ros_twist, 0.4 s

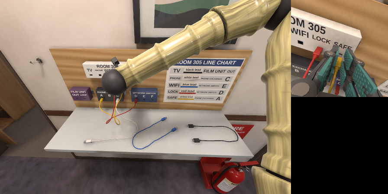R 695 20 313, 94 -11 -34, -11 -99 0, 14. Head -7 36. Camera 137 -12 574, 80 -10 -59, -13 -99 0

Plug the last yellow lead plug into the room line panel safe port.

twist: {linear: {x: 0.043, y: -0.007, z: 0.000}, angular: {x: 0.00, y: -0.02, z: 0.00}}
gripper: {position: 0.000}
head: {pan: 0.00, tilt: 0.00}
